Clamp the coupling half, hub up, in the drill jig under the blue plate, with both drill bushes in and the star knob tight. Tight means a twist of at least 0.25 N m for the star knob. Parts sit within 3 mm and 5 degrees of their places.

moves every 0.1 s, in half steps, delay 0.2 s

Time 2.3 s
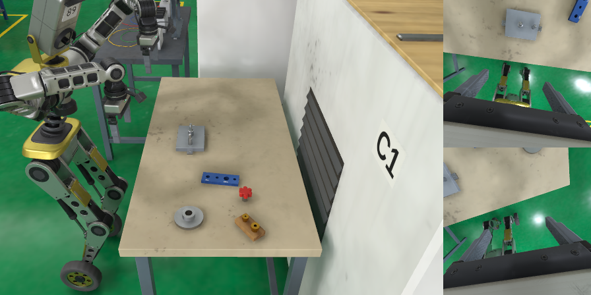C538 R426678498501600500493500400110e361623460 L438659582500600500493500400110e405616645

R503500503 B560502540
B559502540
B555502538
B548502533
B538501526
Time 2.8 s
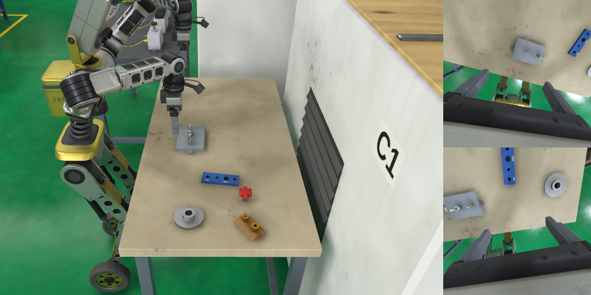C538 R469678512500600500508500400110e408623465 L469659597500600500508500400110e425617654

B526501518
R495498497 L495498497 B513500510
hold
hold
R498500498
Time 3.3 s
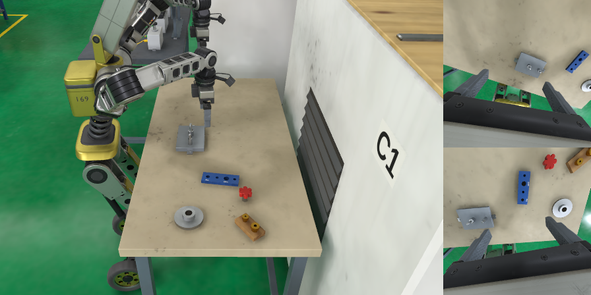C538 R489678522500600500516500401110e437623472 L482659607500600500516500401110e437617661

hold
hold
hold
L498500502
L495500511
L491498521
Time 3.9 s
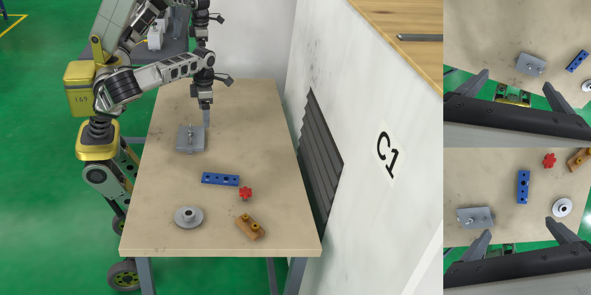C538 R488678522500600500516500401110e436623471 L481659606500600500516500401110e436617661

L482496541
L474496562
L467496579e455510565
L460494590e445514570
L459494595e443522571
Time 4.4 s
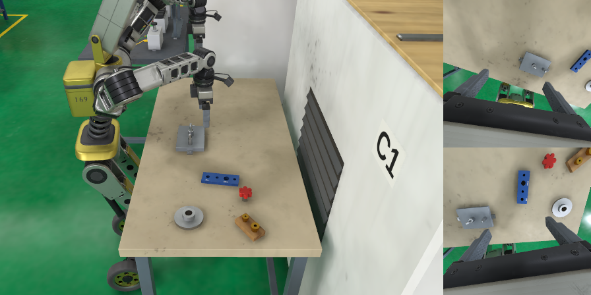C538 R488678521500600500516500401110e436623471 L478658615500600500516500401110e432618669

L461498594e445528566
L465502584e451530555
L469506569e458528544
L479508549
L488506528
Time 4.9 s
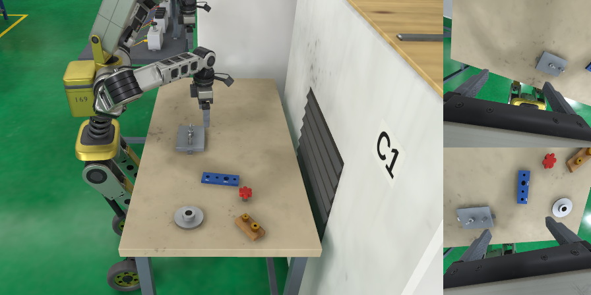C538 R488678522500600500516500401110e436623471 L467658640500600499516499401110e417624688

L496502513
hold
hold
hold
hold
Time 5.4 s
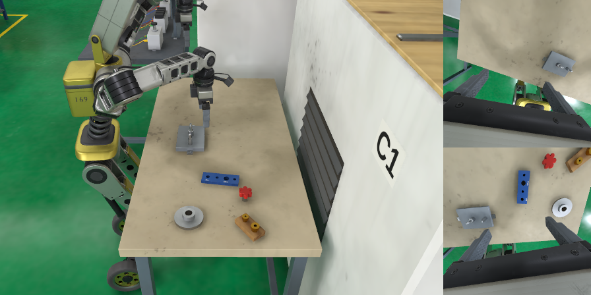C538 R488678522500600500516500401110e436623471 L464659647500600500516500401110e412628692

R501500496
R501498490498504498500
R501496482498506498500e487496496
R503494475497506496500e483496494
R501494467497508496500e479498491
R501494462497512496500e476500489
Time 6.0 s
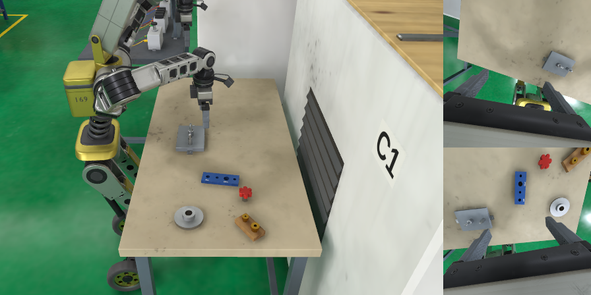C538 R488677519501600499513499401110e435623471 L464659647500600500516500401110e412628692

R502492455495514495500e472500488
R499490448495514493500e468500486
R496492444495516495500e464502485
R493494438495518495500e464504485
R493494434497520494500e461508483
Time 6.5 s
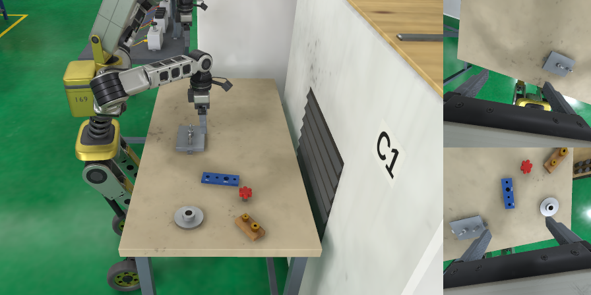C538 R488675506506600495500495400110e427623467 L464659647500600500516500401110e412628692

R488496433497520494500e459512482
R484500432497520494500e459516482
R482504432497520496500e457518482
R478508432500520498500e459522482
R477512435502520498500e459526482
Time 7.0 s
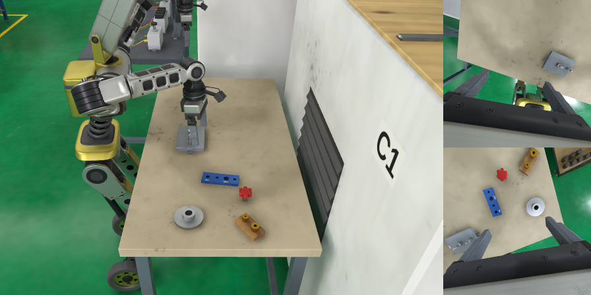C538 R485675488510599491481493402110e416626462 L464659647500600500516500401110e412628692

R475518437502520498500
R475524441502518500500
R475530449504516499500e469538482
R475534455504516499500e471548480
R478538461504514501500e477546483
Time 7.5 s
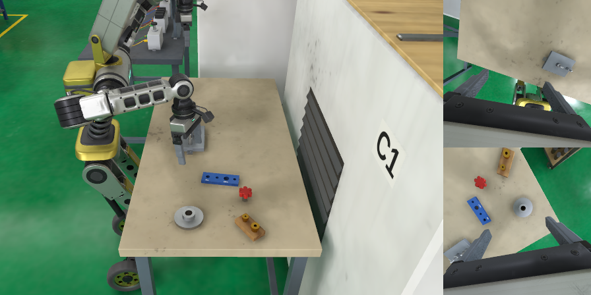C538 R479680470510599492464497407110e405634457 L464659647500600500516500401110e412628692

R481540468507510503500e484544486
R484542474507508503500e488546488
R487544480505508503500e490548487
R490544487505506503500e497542490
R493544493505504503500e501542492
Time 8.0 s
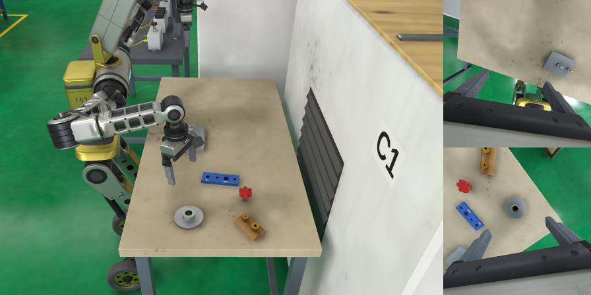C538 R474691461508600497453501411110e399647452 L464659647500600500516500401110e412628692

R497542496505502503500e503546492 L500502500
R500538502505500503500e507540493
R503536504503500504500e509536495
R505532507501498504500e514530496
R507530507501496504500e518524497
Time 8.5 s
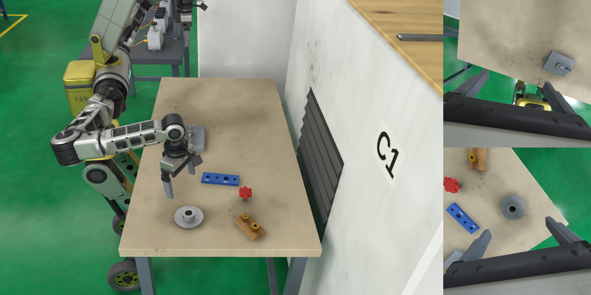C538 R473702460505600502451504413110e399659450 L464659647500600500516500401110e412628692

R507526509501496504500e516524498 Le500502500
R507522507e516522498
R507520509500498502500e514518498 Le500502502
R507518507498496502500e514514502
R509512507498496502500e514512500 Le500502502
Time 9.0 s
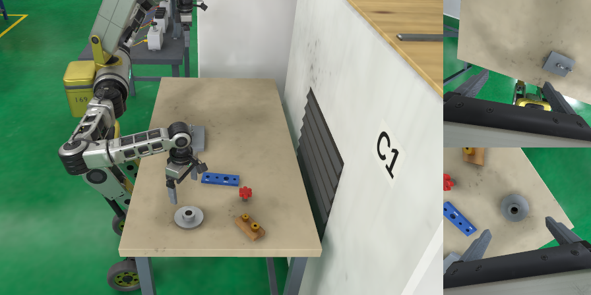C538 R475711462502600502454503411110e404667449 L464659647500600500516500401110e412628692

R507510507498496502500e510510501
R507508505e508508501
R505508503498498500500e506510501
R505506503
R503504504500498500500
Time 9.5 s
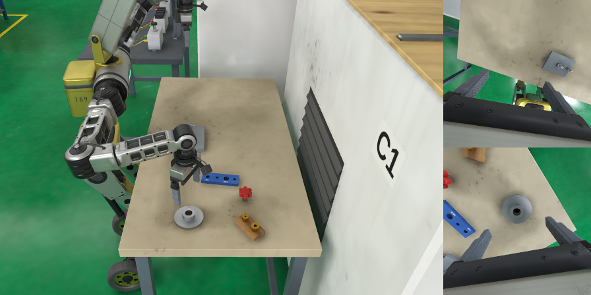C538 R477713464500600501456501410110e406669449 L464659647500600500516500401110e413628692

hold
R500500500
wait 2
R500512500500500500494
R500526500500500500481
R500544500
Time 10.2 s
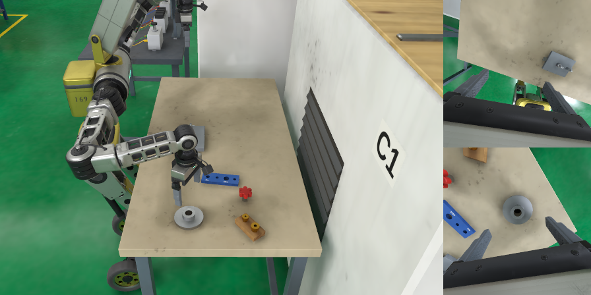C538 R477714464500600500457500410109e407670449 L464659647500600500516500401110e413628692

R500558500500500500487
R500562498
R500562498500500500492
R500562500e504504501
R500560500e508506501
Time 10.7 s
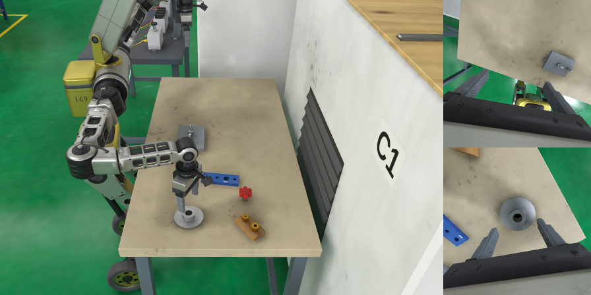C538 R477727464500600500457500410078e406670449 L464659647500600500516500401110e413628692

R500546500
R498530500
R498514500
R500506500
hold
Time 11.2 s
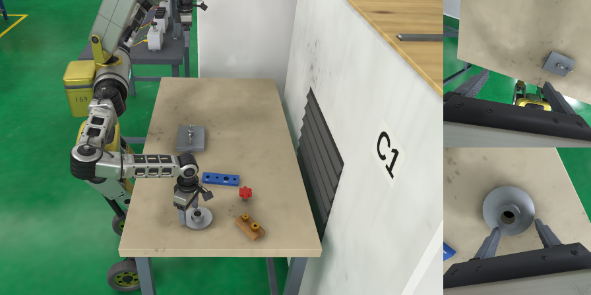C538 R477741464500600500457500410070e408670449 L464659647500600500516500401110e413628692

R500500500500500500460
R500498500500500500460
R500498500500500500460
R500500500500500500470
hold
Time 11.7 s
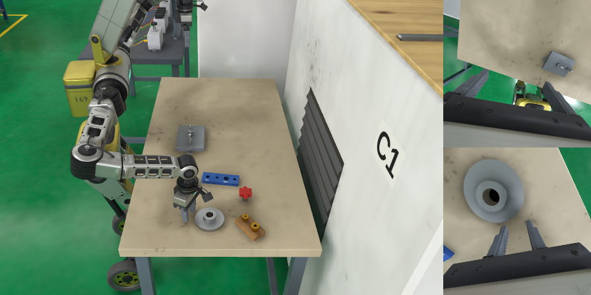C538 R477741464500600500457500410030e408670449 L464659647500600500516500401110e413628692

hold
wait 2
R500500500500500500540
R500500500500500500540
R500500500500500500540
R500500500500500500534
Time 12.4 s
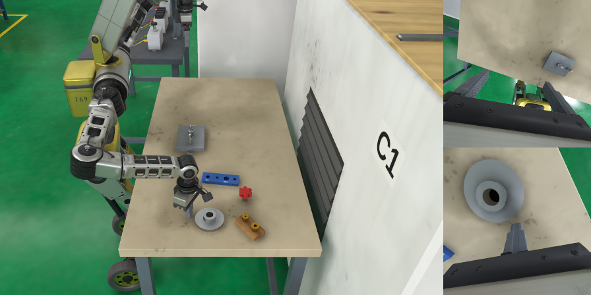C538 R477741464500600500457500410006e408670449 L464659647500600500516500401110e413628692

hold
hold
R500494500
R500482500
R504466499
